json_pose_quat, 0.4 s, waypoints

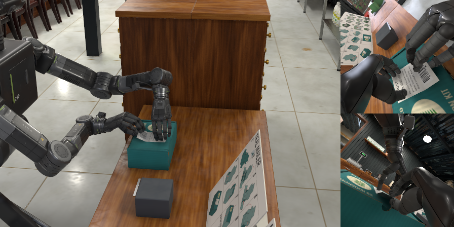R 489 112 109, 87 -6 -50, 49 -5 87, 17, tips 15 29 125, 21 61 125, 4 61 125, -12 61 121, -27 61 109. L 564 110 100, 8 0 -100, -5 100 -1, 40, tips 16 -19 125, 22 -74 126, 4 -74 126, -12 -75 122, -27 -77 109. Base. Camera 827 -1425 929, -13 89 -43, 99 14 0
{"right": {"position": [0.489, 0.112, 0.109], "rotation": [0.364, 0.637, 0.585, 0.345], "gripper": 0.017, "thumb": [0.015, 0.029, 0.125], "index": [0.021, 0.061, 0.125], "middle": [0.004, 0.061, 0.125], "ring": [-0.012, 0.061, 0.121], "little": [-0.027, 0.061, 0.109]}, "left": {"position": [0.564, 0.110, 0.100], "rotation": [0.042, -0.027, 0.999, -0.002], "gripper": 0.040, "thumb": [0.016, -0.019, 0.125], "index": [0.022, -0.074, 0.126], "middle": [0.004, -0.074, 0.126], "ring": [-0.012, -0.075, 0.122], "little": [-0.027, -0.077, 0.109]}, "base": [0.000, 0.000, 0.000]}

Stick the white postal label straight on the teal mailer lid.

{"right": {"position": [0.458, 0.087, 0.123], "rotation": [0.335, 0.641, 0.610, 0.322], "gripper": 0.020, "thumb": [0.015, 0.028, 0.124], "index": [0.021, 0.064, 0.126], "middle": [0.004, 0.064, 0.125], "ring": [-0.012, 0.065, 0.121], "little": [-0.027, 0.066, 0.109]}, "left": {"position": [0.564, 0.112, 0.093], "rotation": [0.042, -0.029, 0.999, 0.003], "gripper": 0.041, "thumb": [0.015, -0.020, 0.124], "index": [0.021, -0.078, 0.126], "ring": [-0.012, -0.076, 0.122]}}
